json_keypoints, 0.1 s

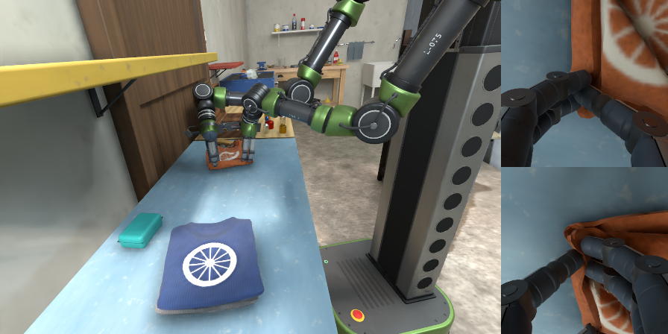R 608 -168 32, -4 7 -100, 2 -100 -7, 0, tips 0 -9 146, 12 6 147, -12 6 147. L 493 -170 30, 17 1 -98, 3 -100 -1, 0, tips 0 0 143, 12 -3 146, -12 -9 147. Base. Camera 596 661 389, -13 -89 -43, -98 17 -6
{"right": {"points": [612.1, -176.3, 151.3, 607.5, -157.9, 32.4, 608.0, -177.9, 31.0], "thumb": [0.0, -9.5, 146.2], "index": [11.5, 5.5, 147.1], "middle": [-11.5, 5.7, 147.1]}, "left": {"points": [472.3, -172.0, 148.6, 493.3, -180.5, 30.4, 492.8, -160.5, 30.5], "thumb": [0.0, 0.1, 143.2], "index": [11.5, -3.2, 145.9], "middle": [-11.5, -8.9, 146.5]}, "base": [0.0, 0.0, 0.000]}

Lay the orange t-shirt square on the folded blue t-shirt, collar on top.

{"right": {"points": [612.7, -177.2, 160.7, 607.7, -156.9, 42.1, 608.2, -176.8, 40.3], "thumb": [0.0, 16.9, 131.0], "index": [11.5, -14.4, 136.6], "middle": [-11.5, -14.6, 136.8]}, "left": {"points": [472.5, -169.5, 159.1, 493.0, -179.1, 40.8, 492.7, -159.1, 40.8], "thumb": [0.0, -17.8, 132.4], "index": [11.5, 12.7, 137.4], "middle": [-11.5, 9.9, 137.7]}, "base": [-0.1, 0.0, 0.000]}
